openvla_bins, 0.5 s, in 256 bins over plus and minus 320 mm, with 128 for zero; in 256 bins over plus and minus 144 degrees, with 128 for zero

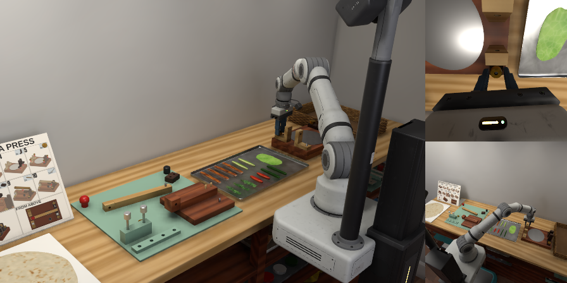R 309 -48 2180, -4 91 40, -66 28 -70, 33. Base. Camera 890, 4 -92 -40

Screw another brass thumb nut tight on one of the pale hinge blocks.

128 128 128 128 117 123 0 128 128 128
